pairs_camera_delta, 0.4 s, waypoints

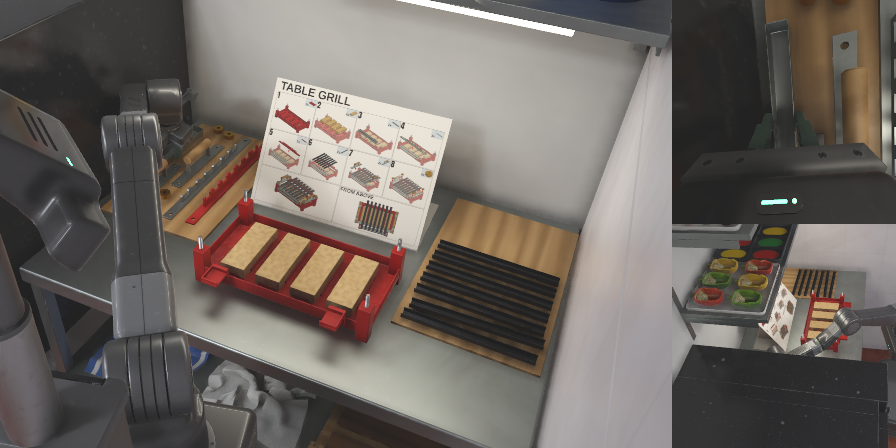R -423 -193 1713, -17 43 89, 86 50 -7, 33. Base. Camera 982, 6 -78 -62

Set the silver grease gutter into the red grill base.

position x=+1 y=-8 z=-6 rotation rx=-0.1 ry=+0.0 rz=+0.0 grip=-33 | base forward=+0 left=+0 turn_left=+0.0
